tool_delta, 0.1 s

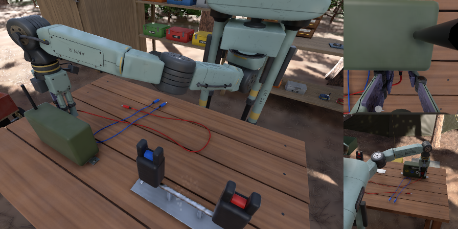R -339 363 439, -1 100 -2, -88 0 48, 30. Base. Camera 434, 2 63 77, 100 -4 0

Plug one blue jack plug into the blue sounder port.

R497498485500500494500 B500500500
